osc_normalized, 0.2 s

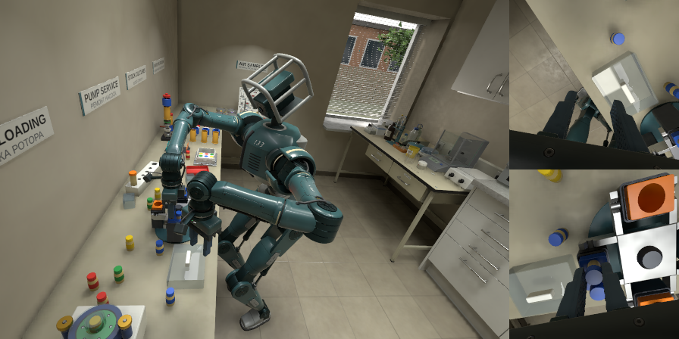R 457 100 148, 1 1 -100, -27 -96 -1, 22. L 407 350 214, -1 0 -100, 49 -87 0, 44. Base. Camera 534 849 762, -41 -78 -48, -91 39 14

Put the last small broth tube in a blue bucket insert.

[0.000, 0.000, 0.000, 0.000, 0.000, 0.000, 0.36, 0.000, 0.000, 0.000, 0.000, 0.000, 0.000, 0.20, 0.000, 0.000, 0.000]
